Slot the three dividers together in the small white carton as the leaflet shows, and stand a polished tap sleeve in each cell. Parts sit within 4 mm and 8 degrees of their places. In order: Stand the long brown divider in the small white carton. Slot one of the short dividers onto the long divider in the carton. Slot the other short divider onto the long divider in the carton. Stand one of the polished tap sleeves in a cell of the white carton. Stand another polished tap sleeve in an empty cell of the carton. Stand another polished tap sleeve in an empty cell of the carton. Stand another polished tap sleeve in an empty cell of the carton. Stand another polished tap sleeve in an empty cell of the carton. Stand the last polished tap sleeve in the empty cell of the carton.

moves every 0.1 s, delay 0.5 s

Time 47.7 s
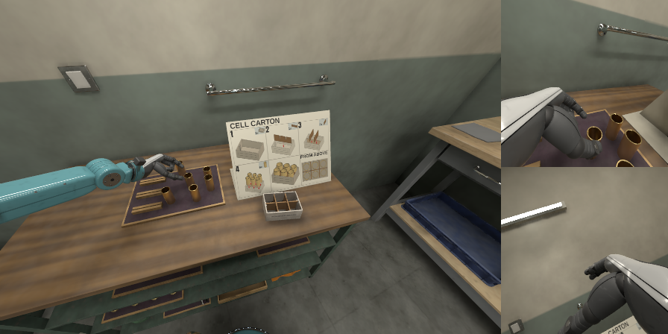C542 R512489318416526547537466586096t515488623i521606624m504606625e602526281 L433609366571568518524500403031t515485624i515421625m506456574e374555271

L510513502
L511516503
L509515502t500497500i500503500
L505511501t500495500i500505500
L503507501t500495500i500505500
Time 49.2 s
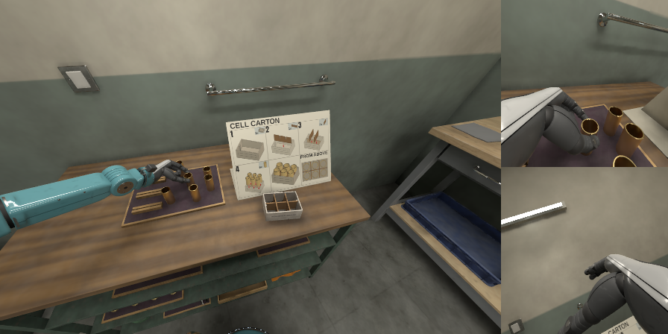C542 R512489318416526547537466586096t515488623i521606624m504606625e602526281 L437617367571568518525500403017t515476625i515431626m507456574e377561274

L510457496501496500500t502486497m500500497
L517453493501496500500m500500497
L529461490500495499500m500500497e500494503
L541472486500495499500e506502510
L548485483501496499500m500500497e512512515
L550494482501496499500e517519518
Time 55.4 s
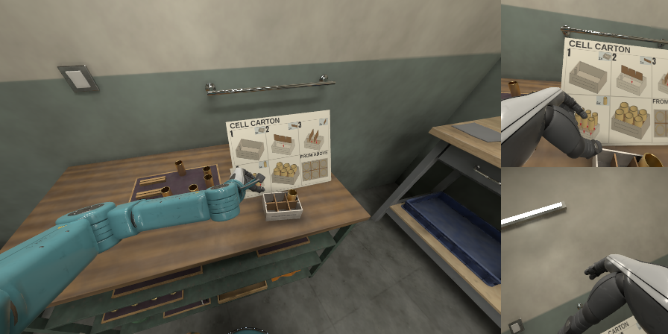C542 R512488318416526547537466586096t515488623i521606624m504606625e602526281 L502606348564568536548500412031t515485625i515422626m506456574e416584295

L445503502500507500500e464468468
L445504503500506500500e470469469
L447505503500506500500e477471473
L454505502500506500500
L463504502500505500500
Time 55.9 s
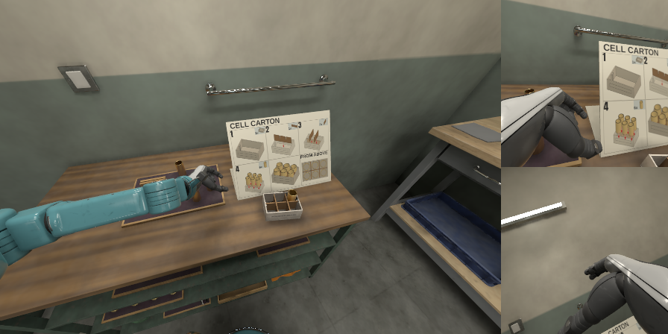C542 R512489318416526547537466586096t515488623i521606624m504606625e602526281 L473606349568568527537500407031t515485625i515422626m506456574e386571282

L479502501
L493501500
hold
hold
L505507502500500499500
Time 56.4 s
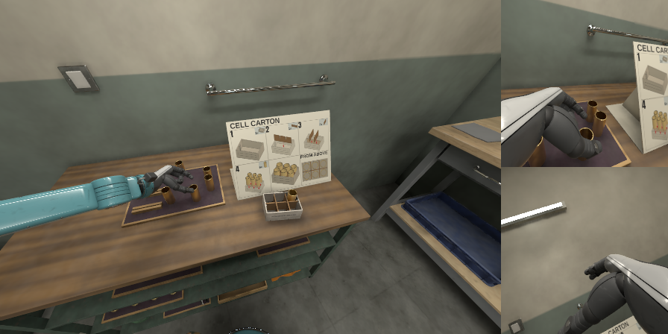C542 R512489318416526547537466586096t515488623i521606624m504606625e602526281 L445609350570568519526500403031t515485625i515422626m506456574e372556266

L509514504
L510517504
L508516503t500496500i500503500
L506511501t500494500i500506500
L503507501
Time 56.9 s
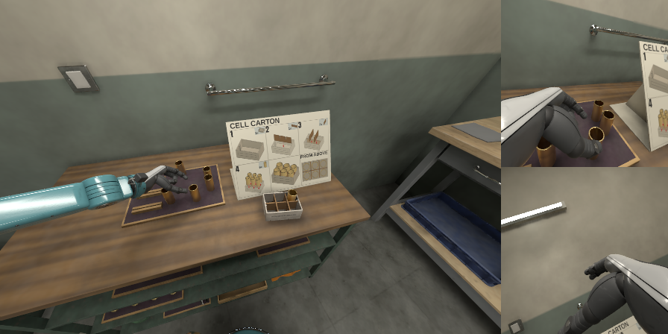C542 R512489318416526547537466586096t515488623i521606624m504606625e602526281 L442609350571568518525500403031t515485625i515422626m506456574e370553264

L502503500t500495500i500506500
L501501500t500495500i500506500
Lt500495500i500506500
Lt500495500i500506500
Lt500499499i500502499
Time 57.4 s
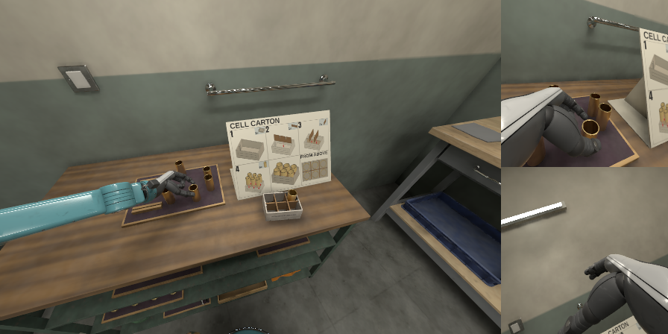C542 R512489318416526547537466586096t515488623i521606624m504606625e602526281 L446617352571568518525500403025t515481625i515426626m506456574e373560268

Lt500494498i500506498m500500499
Lt501489497i501511497m500500497
L502498499t501485497i501514497
L512490497500498500500i502513497m500500497
L525481496500496500500m500500497
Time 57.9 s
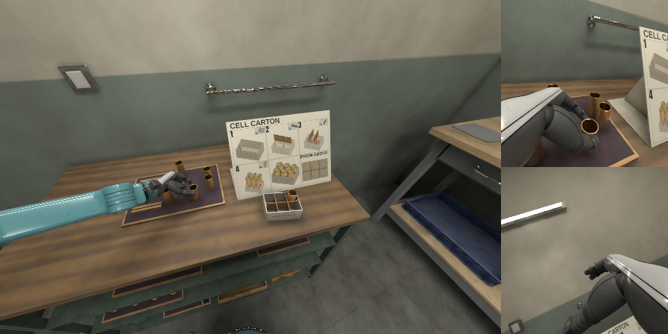C542 R512489318416526547537466586096t515488623i521606624m504606625e602526281 L446617352571568518525500403017t515476625i515432626m506456574e373561268

L535474494500495500500i502513496m500500497
L542472493500494500500m500500497e512509518
L546475492500493500500
L549479491500493500500m500500497
L551486491500494500500
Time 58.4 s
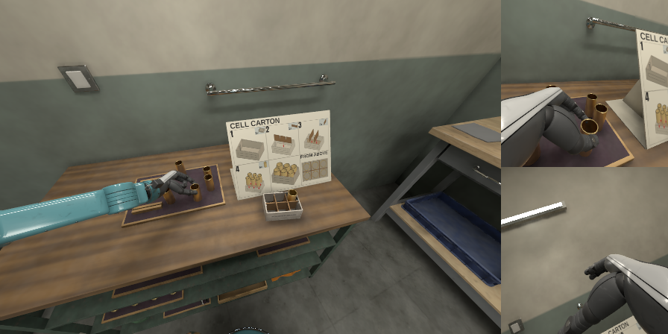C542 R512489318416526547537466586096t515488623i521606624m504606625e602526281 L450615351571568519527500404015t515475624i515433626m506456570e374561268

L552491491500494500500m500500497e543527532
L553496491500493500500e550526531
L553499491500493500500e556526527
L553500491500493500500m500499499e559523523
L553500490500494501500e562519518
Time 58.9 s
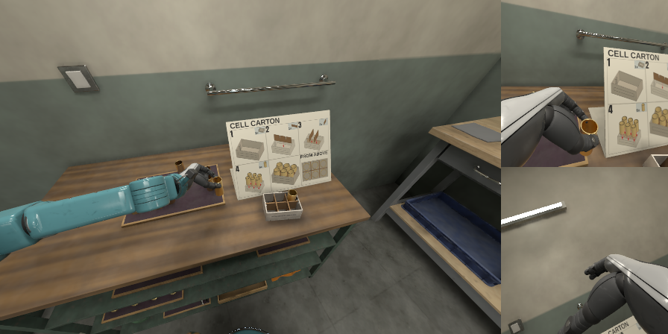C542 R512488318416526547538466586096t515488623i521606624m504606625e602526281 L474602347568568528538500407015t515475624i515433625m506456566e382568278

L553500490500494501500e563514514
L553500490500493500500e564510509
L553500491501493500500e564506504
L552499491500494500500e561502500
L546500491500495500500e553499497
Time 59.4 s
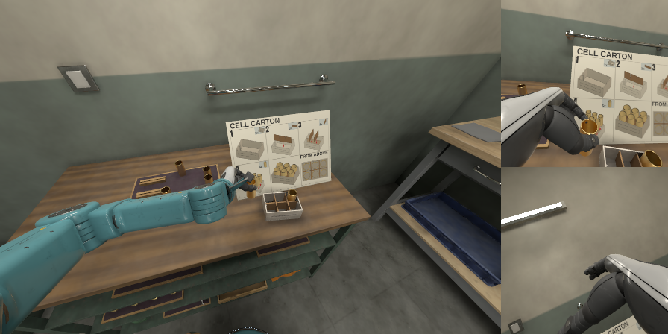C542 R512488318416526547538466586096t515488623i521606624m504606625e602526281 L503600342564568536549499413015t515475624i515433625m506456563e410582294

L536500493500496500500e542497495
L520499496
hold
L500500500
hold
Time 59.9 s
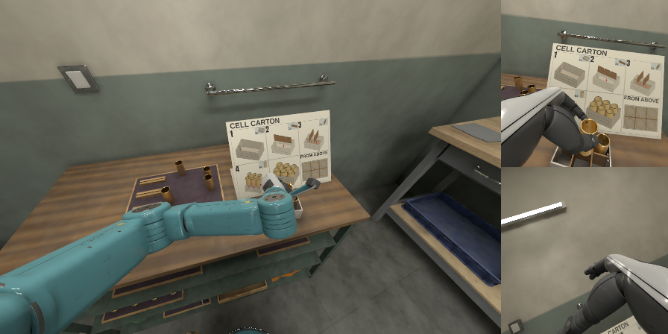C542 R512488318416526547538466586096t515488623i521606624m504606625e602526281 L531600338559568543559500419015t515475624i515433625m506455563e445587298

L500501500
L500507501
L500514502500499499500
L500515501
L500513500
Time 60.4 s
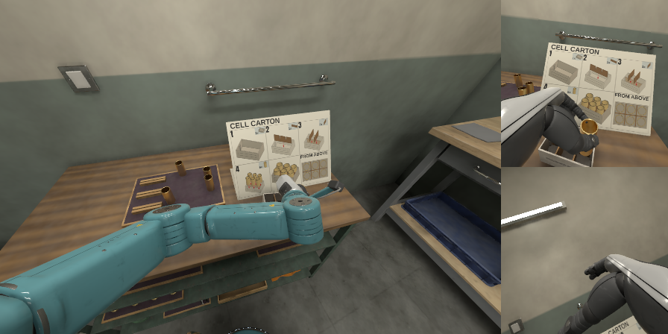C542 R512489318416526547537466586096t515488623i521606624m504606625e602526281 L538600336558568545561500421015t515475624i515433625m506455563e456586296

L500512499
L500513500
L500517500e498503498
L499521500
L500520500
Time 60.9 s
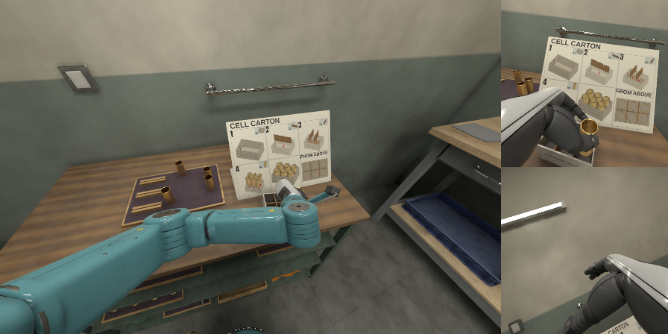C542 R512489318416526547537466586096t515488623i521606624m504606625e602526281 L538605337558568545562499422015t515475624i515433625m506455563e456588295

L500517500
L500511499
L499507499
hold
hold
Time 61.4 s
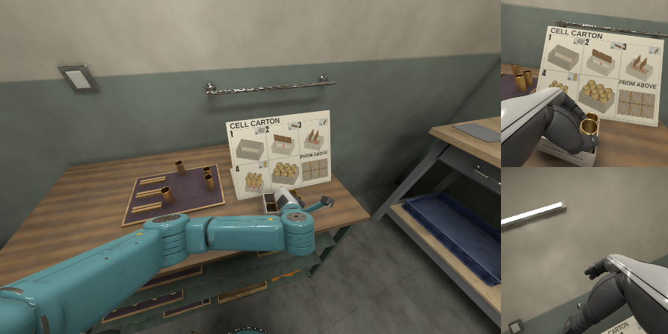C542 R512489318416526547538466586096t515488623i521606624m504606625e602526281 L538615337558568545562499422015t515475624i515433625m506455563e455591293

Lt501490498i502510498
L500500500t500497499i500503499
Lt500501500i500499500
Lt500501500i500499500
Lt500502500i500498500
L500498500t500502500i500498500
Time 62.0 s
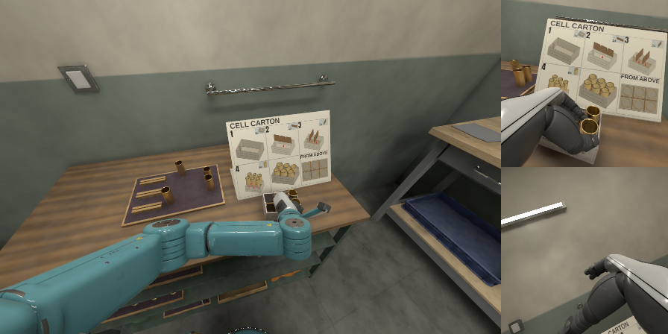C542 R512489318416526547537466586096t515488623i521606624m504606625e602526281 L538619337558568545562499422015t515475625i515433625m506455563e454593291

L500492500t500505500i500495500m500500502
L499484501t500502500i500497500m500501505
L495473502501498500500t500506500i500493500m500500506e499491509
L487467504501496500500i500494500m500500506e495489511
L472477507501495500500m500500506e482495509
L459491510501494499500e469501505
L452498513502493499500m500501503e462503502
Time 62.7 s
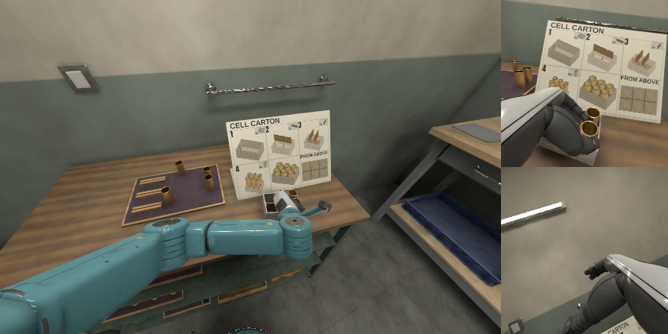C542 R512489318416526547537466586096t515488623i521606624m504606625e602526281 L538617337558568545562499422023t515480625i515428625m506455564e454593291

L452500513502493499500e461501499
L452501512501493499500e461500497
L452500512501493499500e462499496
L452501513502493499500e462498495
L453501513502493499500e463497493
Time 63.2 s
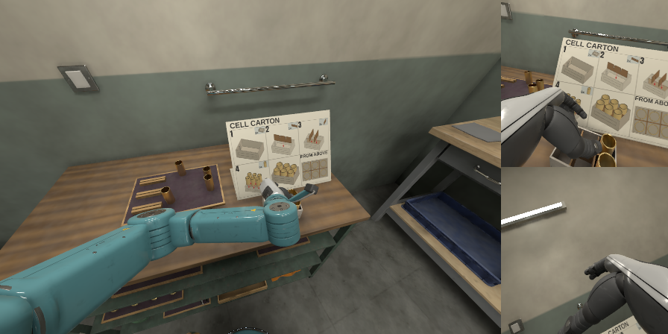C542 R512488318416526547537466586096t515488623i521606624m504606625e602526281 L524606340555566551568500427030t515485625i515422625m506456573e447590295

L453500513501493499500e464495492
L452500513501493499500e464493490
L452501512502493499500e464492489
L452500512502493499500e466491488
L452500513501493499500e468490487
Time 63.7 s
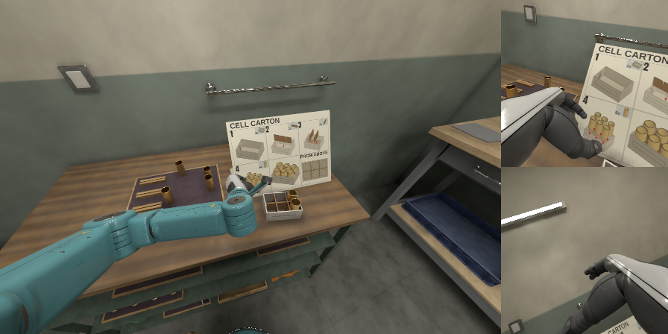C542 R512489318416526547537466586096t515488623i521606624m504606625e602526281 L497606348549563560577501436030t515485625i515422625m506457574e425589294

L454503512501494499500e470489486
L462508510501494499500e477492488
L471512508501495500500
L484508505
hold
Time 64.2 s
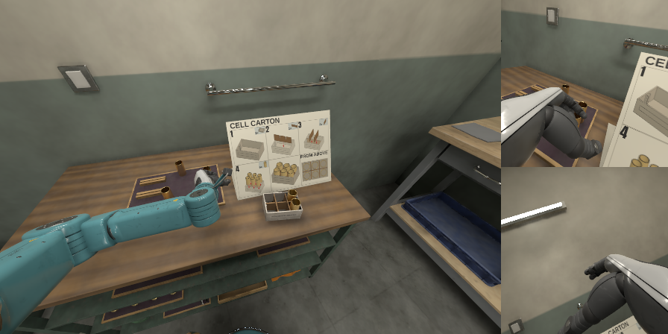C542 R512488318416526547537466586096t515488623i521606624m504606625e602526281 L471606355542561567585500447030t515485625i515422625m506457574e406586288

hold
hold
L503508504
L506514508500500499500
L507516509
